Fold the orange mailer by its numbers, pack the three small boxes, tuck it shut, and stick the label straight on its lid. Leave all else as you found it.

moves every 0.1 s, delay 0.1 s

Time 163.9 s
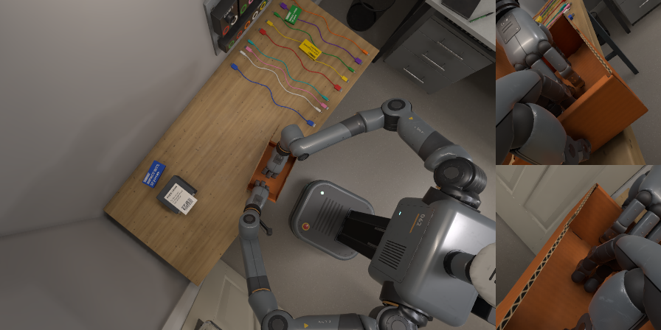C585 R526808278493600503454500411055t516511624i527583624m506582624r484583621e622740317 L510804246492599510457506410017t516460622i526427624m506427624r485428621e518702156

L501506503
hold
L501505503
hold
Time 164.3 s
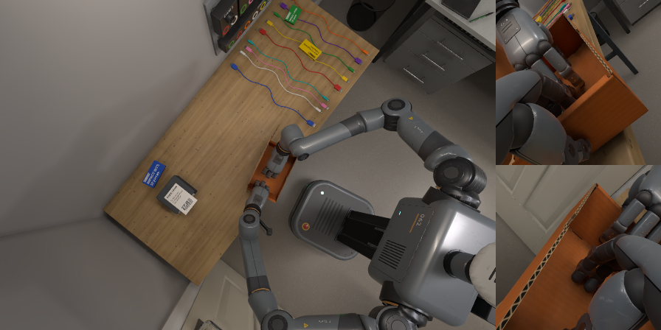C585 R526808278493600503454500411055t516511624i527583624m506582624r484583621e622740317 L510804246493599510456505410016t516460622i526427624m506427623r485428621e518702156

hold
hold
hold
hold
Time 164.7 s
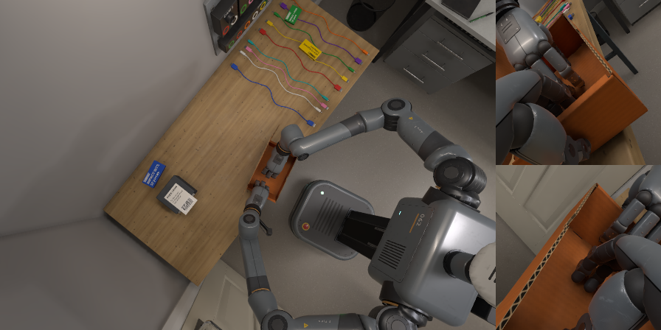C585 R526808278493600503454500411055t516511624i527583624m506582624r484583621e622740317 L510804246493599510456505410016t516460622i526428624m506428623r485429621e518702156

hold
hold
L501503503
L501501503
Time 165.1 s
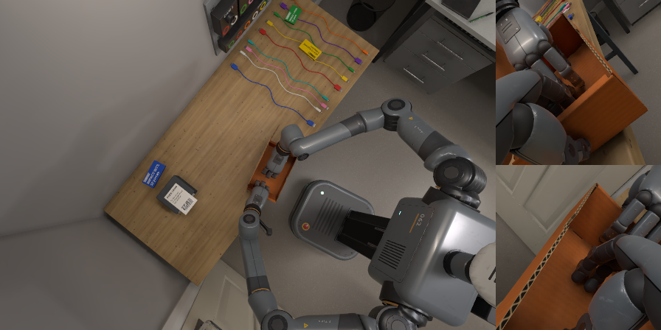C585 R526808278493600503454500411055t516511624i527583624m506582624r484583621e622740317 L510804246493599510456505410016t516460622i526428624m506428623r485429621e518702156

L501499503
L501498503
L501497503t505472486i499514496m500507498r500505499
L501496503
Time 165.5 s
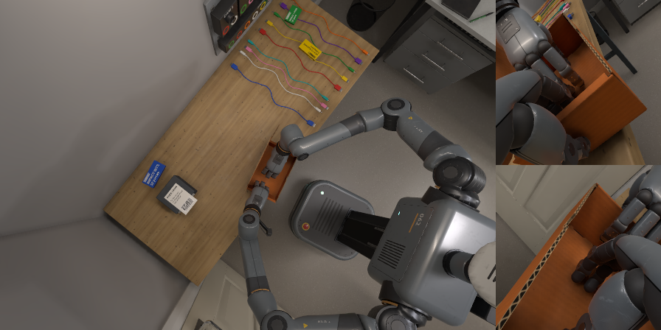C585 R526808278493600503455500411055t517511624i527583624m506582624r484583621e622740317 L510803246493599509456505410012t517458621i526430624m506429623r485430621e518701156

Li499513497m500506499
Lt505475487m500506499r500504499
R503511502 L502496505i499511497r500504499
Lt505475487m500505499
Li499511497m500506499
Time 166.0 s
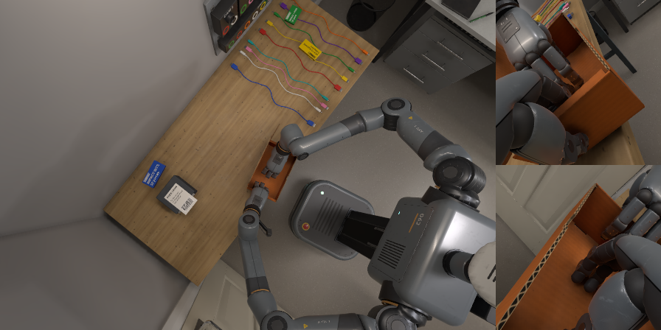C585 R526808278493600503455499411056t516510624i527582624m506582624r484583621e622740317 L510803245493599508456504410004t517454621i525434623m506433623r486433620e518701156

hold
Lt505474486i499512497m500506498
Lt505473486
R503509502t500505500i500499501m500497500r500496500
R503500502t501515499i499493501m500494500 L502501505i499512496
R503488502t502527496i499487499m500492499 L502505504m500507498
R503472500498502500500t503531493i499483497m500490498 Li499513496
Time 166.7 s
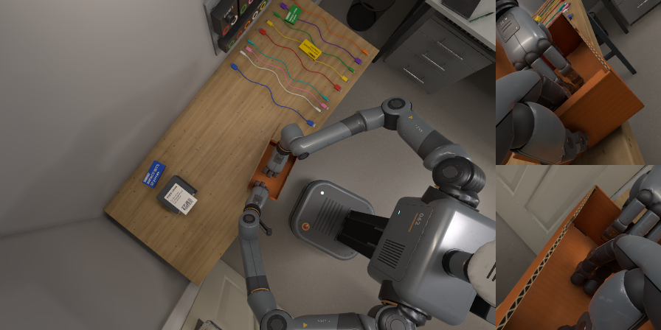C585 R527806278494600503455500411035t517524623i526575624m506577624r485579621e623739318 L510804247493599509456505410003t517453621i525433624m506433623r486432620e518701156

R505461498495505499500t499491501i500503500m500501500r500499500 L499504502
R508457497492506498500 L493504512500501500500
R507465499492506498500 L491504517500502500500
R503485501 L494504512
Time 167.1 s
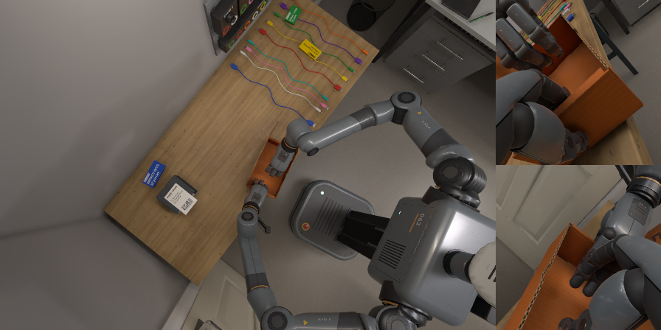C585 R530789277495600494447492415043t516518624i526577624m506577624r485578621e628734322 L508804250493599510455506411003t517453621i525433624m506433624r486432620e518703160

Rt500498500
R498501500
hold
R500500500 L500500500500500500500
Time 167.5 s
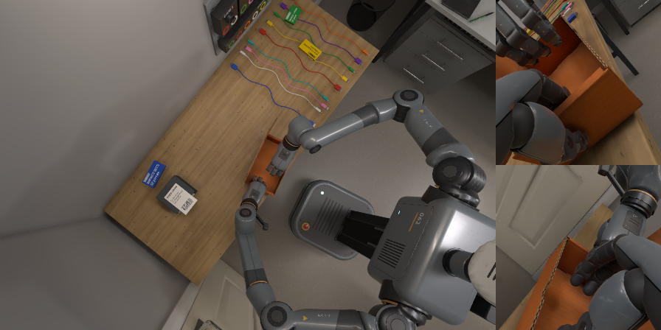C585 R530788277496600493447492416045t516516623i526578624m506578624r485578621e629734322 L508804251493599510454506411003t517452621i525432624m506432624r486432620e518703161

hold
hold
hold
hold
R500496500497503499500 L495501507500501500500
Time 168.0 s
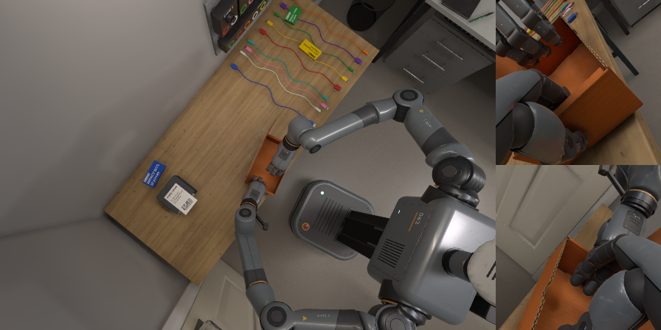C585 R530789277496600493447492416045t516516623i526578624m506578624r485578621e629734322 L508804251493599510454506411003t517452621i525432624m506432624r486432620e518703161

R500493501493506498500 L490502515
R501492502491507498500 L488502519500501500500
R501493503491508498500 L489502520499502500500
R499493503489509498500 L487502523499503501500t505475486i499515495m500509496
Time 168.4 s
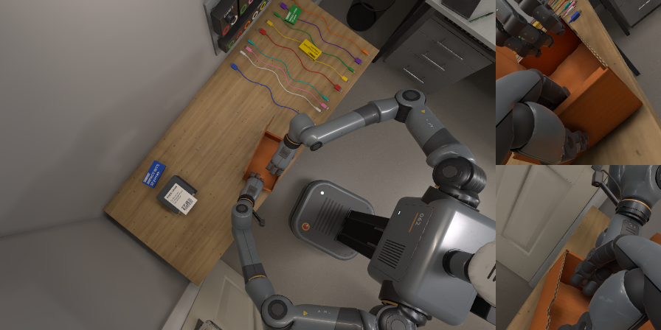C585 R530786277497599485441486421045t516516623i526578624m506578624r485578621e631734323 L505804256494599510453506412003t517452621i525432624m506432624r486432620e518705166

R498495504487511497500 L485503525500503501500
R498497505486512497500 L490503517
R498497505486512497500
R499496504486512497500 L500502501
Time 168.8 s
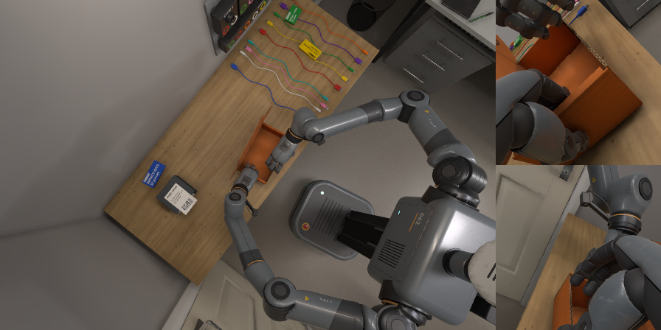C585 R530783278497594467428475435045t516516623i526578624m506578624r485578621e635736322 L499804265494599510450505414003t517452621i525433624m506433623r486433620e520708176

R499495503486512497500
R499496503486512497500
R498497503486512497500
R498497502486512497500
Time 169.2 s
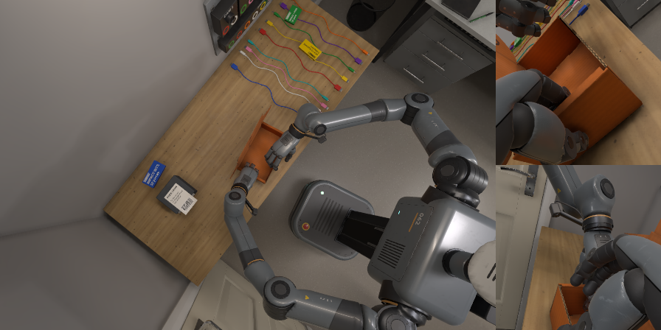C585 R529781279493586449417467455045t516516623i526578624m506578624r485578621e640739321 L499804265493599510450505414003t517452621i525433624m506433623r486433620e520708176

R499497500486512497500
R499497499486512497500
R498498498486512497500
R498497496486512497500
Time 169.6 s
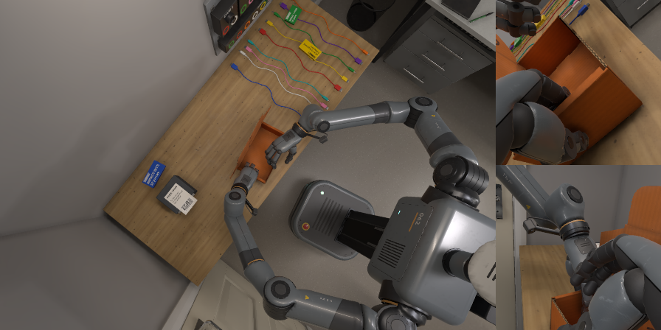C585 R529779279486574434409464479045t516516623i526578624m506578624r485578621e645742318 L499804265493599510450505414003t517452621i525433624m506433623r486432620e520708176

R498498494486512497500
R498499490486512497500
R497500486486512498500e509505494 Lt504475486m500508497r500503500
R496500483486512498500
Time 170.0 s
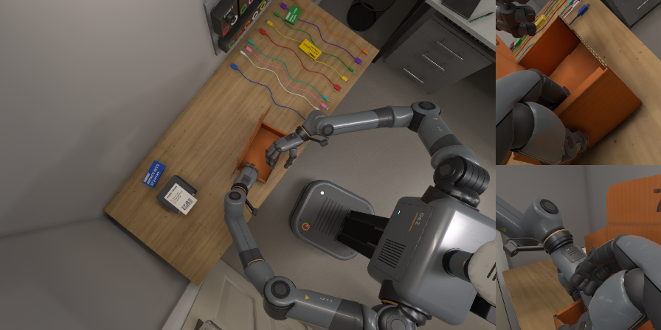C585 R527777275475557422406467506045t516516623i526578624m506578624r485578621e650746315 L499804265493599510450505414003t517452621i525433624m506433623r486432620e520708176

R496500480485511498500
R497501479485511498500
R497502479486512497500e504506494
R496501479486512497500e508518479
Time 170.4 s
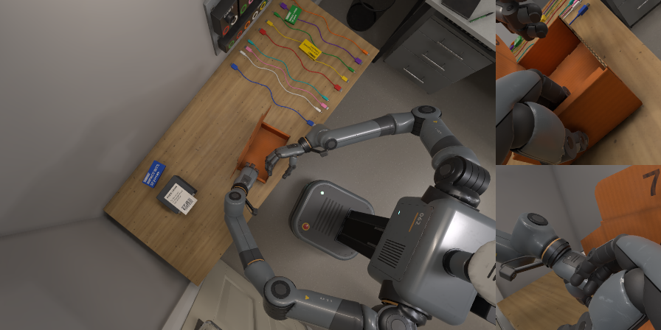C585 R525777266462541417408475529045t516516623i526578624m506578624r485578621e653748312 L499804265493599510450505414003t516452621i525432624m506432623r486432621e520708176

R496499478485511498500e513537452
R496500479485512498500e516543430
R496501481485513498500e513537422
R495503481486512498500
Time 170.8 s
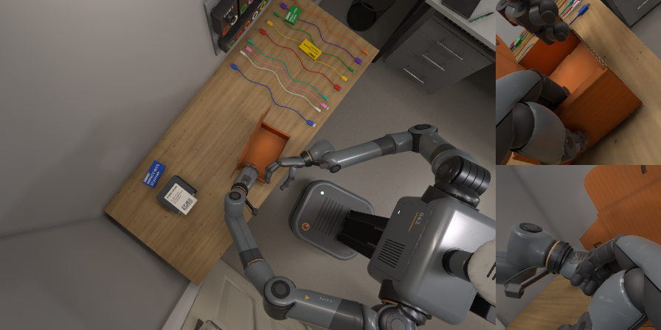C585 R523777256449524417414487549045t516516623i526578624m506578624r485578621e659764286 L499804265493599510450505414003t516452621i525432624m506432623r486432621e520708176

R492506482487511497500
R489510486491507498500
R487514491496503499500
R491510497e491501501
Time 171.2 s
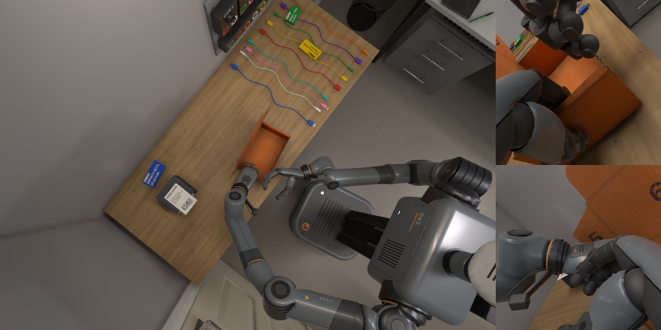C585 R520779249440513421420498561045t516516623i526578624m506578624r485578621e658768268 L499804265493599510450505414003t516452621i525432624m506432623r486432621e520708176

Re497500503
hold
hold
R501503506500498500500 Lt504478488i500512496m500507497r500504499
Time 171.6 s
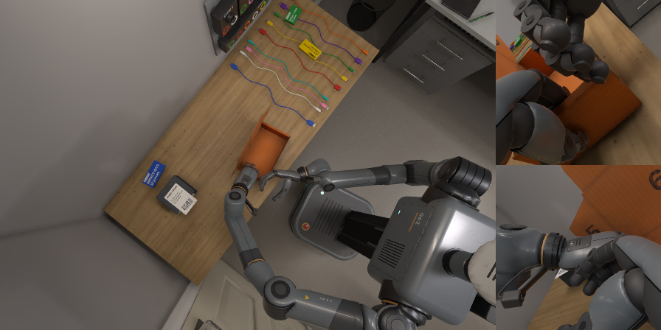C585 R518781248439512422421499561045t516516623i526578624m506578624r485578621e656769268 L499804265493599510450505414003t516452621i525432624m506432623r486432621e520708176

R503506511500496500500 Lt503485493i500508498m500505499r500503500
R503508510 L500503500t502489495i500506499m500504499r499502500
R501507505 Lt502492497i500504499r499502500
R499505500 L500504499t501494498i501504499m500503499r499502500
